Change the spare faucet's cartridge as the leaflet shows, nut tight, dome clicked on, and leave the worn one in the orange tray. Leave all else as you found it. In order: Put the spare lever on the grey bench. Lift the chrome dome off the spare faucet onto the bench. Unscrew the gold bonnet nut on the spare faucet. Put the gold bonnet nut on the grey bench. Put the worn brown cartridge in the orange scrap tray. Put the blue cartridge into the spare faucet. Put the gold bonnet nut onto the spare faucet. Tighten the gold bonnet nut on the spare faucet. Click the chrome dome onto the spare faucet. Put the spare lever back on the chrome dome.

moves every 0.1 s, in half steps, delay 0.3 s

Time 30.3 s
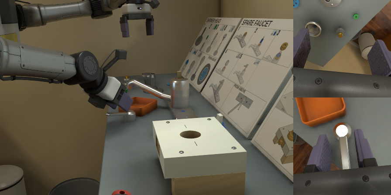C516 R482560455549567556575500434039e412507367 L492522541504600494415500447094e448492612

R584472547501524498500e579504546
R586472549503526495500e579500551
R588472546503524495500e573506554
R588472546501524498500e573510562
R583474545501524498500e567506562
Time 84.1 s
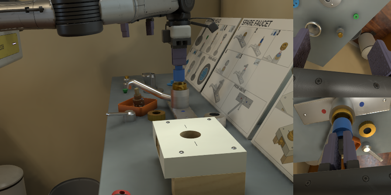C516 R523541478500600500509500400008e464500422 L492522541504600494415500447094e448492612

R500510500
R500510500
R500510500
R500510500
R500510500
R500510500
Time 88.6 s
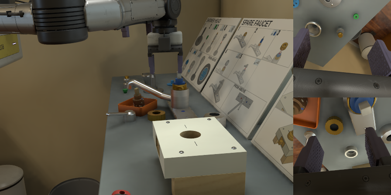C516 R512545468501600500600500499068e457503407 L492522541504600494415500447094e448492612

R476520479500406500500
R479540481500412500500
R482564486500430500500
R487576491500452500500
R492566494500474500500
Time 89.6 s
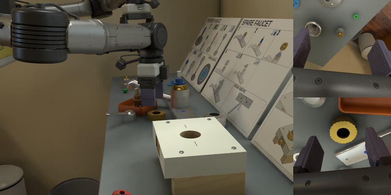C516 R502565460500600500530500595068e450511398 L492522541504600494415500447094e448492612

hold
R504512499
R510526498
R510536498
R506534499
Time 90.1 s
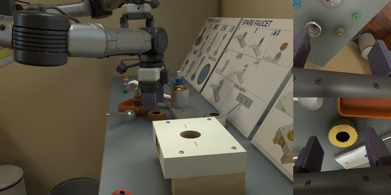C516 R503567460500600500530500595068e451512398 L492522541504600494415500447094e448492612

R501528498
R500518500
hold
hold
R500500500500500500460
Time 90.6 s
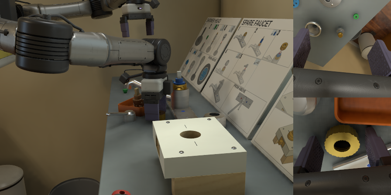C516 R504575460500600500530500595068e451515399 L492522541504600494415500447094e448492612

R500500498500500500460
R500500498500500500460
R500500500
R500500500500500500460
R500500500500500500460
R500500500500500500490
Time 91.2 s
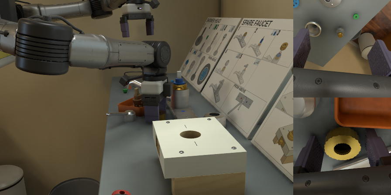C516 R504576460500600500530500595065e451516399 L492522541504600494415500447094e448492612

R500500500500500500490
R500500500500500500490
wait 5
R500484500
R500466500
R502446500
R502432501500498500500
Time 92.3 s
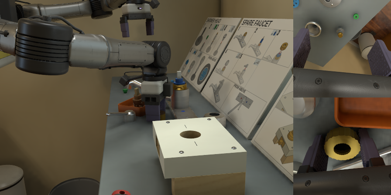C516 R504576460500600500530500595050e451516399 L492522541504600494415500447094e448492612

R506422507500492500500
R514418513500482500500
R530420528500464500500
R546426542498446500500
R557438554498430500500e542462568
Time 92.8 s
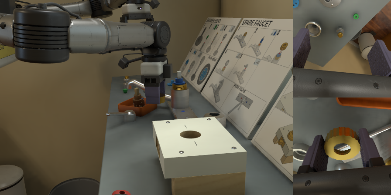C516 R505558461500600500526500597050e452507399 L492522541504600494415500447094e448492612

R560452557500422500500
R554474551500430500500
R543496541500446500500
R524524523500468500500
R508544506
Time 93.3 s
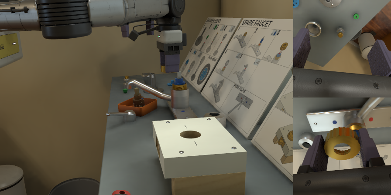C516 R519541473500600500468500595050e462499417 L492522541504600494415500447094e448492612

R500548500500498498500
R500540500
R500528500
R500516498
R500508498
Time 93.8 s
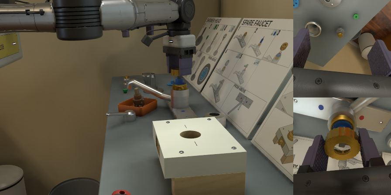C516 R523548478500600500450500586050e464503422 L492522541504600494415500447094e448492612

hold
hold
hold
R500502500
R500506500
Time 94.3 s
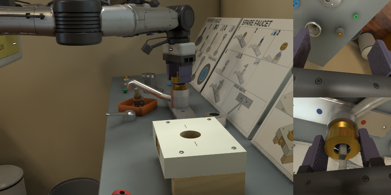C516 R523553478500600500450500586050e464505421 L492522541504600494415500447094e448492612

R500510500
R500512502
R500512500
R500510500
R500506502
hold
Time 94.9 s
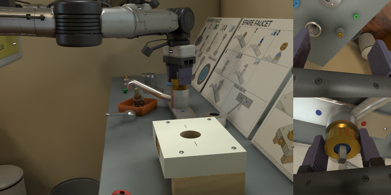C516 R523555478500600500450500586050e464506422 L492522541504600494415500447094e448492612

hold
R500506500500546500500
R500506500500590500500
R500506500500606500500
R500506500500608500500
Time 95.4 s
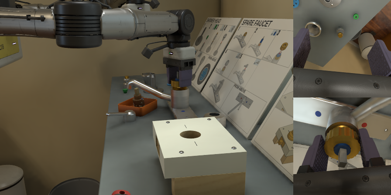C516 R523556478500600500462500592050e464507422 L492522541504600494415500447094e448492612

R502506500502610500500
R502506500502610500500
R502506500500610500500
R500506500500608500500
R500506500500608500500
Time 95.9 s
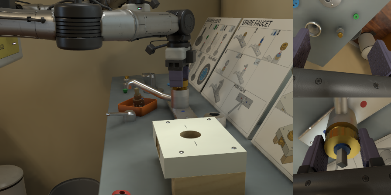C516 R523556478500600500548500588050e464508422 L492523541504600494415500447094e448492612

R500506498500608500500
R500506498500610498500
R500506498500610498500
R500506498500608500500
R500506498500608498500e500498498
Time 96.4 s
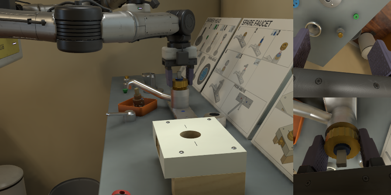C516 R523556478499600500600501495050e463509422 L492522541504600494415500447094e448492612

R500506498500610498500
R500506498500608500500
R498506499500608500500
R498506499500608500500
R498506499500608500500
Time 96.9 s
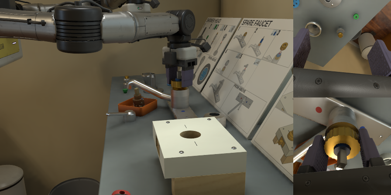C516 R523556478500600501549501413050e463509422 L492522541504600494415500447094e448492612

R498506500500610500500
R498506500500610500500
R498506500500608500500
R498506500500608500500
R498506500500608500500
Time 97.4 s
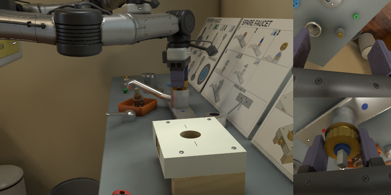C516 R523556478500600500451500413050e463511422 L492522541504600494415500447094e448492612

R498506500500608500500
R498506500500610500511
R498506500500610500500
R500506502500602500500
R500506502500564500500
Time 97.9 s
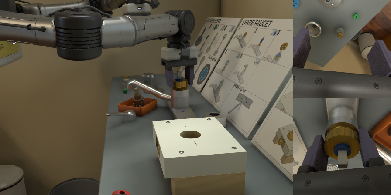C516 R523556478500600500400500495050e463512422 L492522541504600494415500447094e448492612

R500504500500516500500
R500498500500458500500
R500498500500412500500
R500500500500394500500
R500500500500390500500
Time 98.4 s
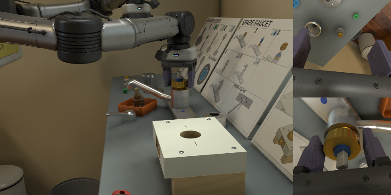C516 R523557478500600500404500529061e463513422 L492522541504600494415500447094e448492612

R500498500500390500500
R500498500500392500500
R500500500500392500500
R500502500500390500500
R500500500500390500500
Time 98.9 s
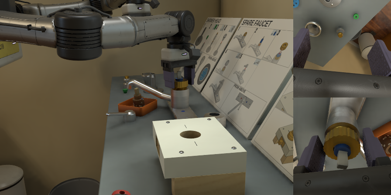C516 R523557478500600500425500433061e463512422 L492522541504600494415500447094e448492612

R500498500500390500500
R500498500500390500500
R500500500500390500500
R500500500500390500500
R500500500500392500500
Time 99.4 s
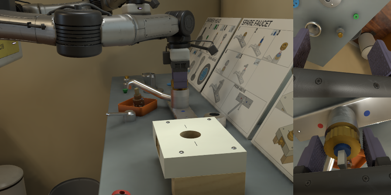C516 R523556478500600500520500402061e463511422 L492522541504600494415500447094e448492612

R500500500500392500500
R500500500500390500500
R500500500500390500500
R500500498500390500500
R500500498500390500500
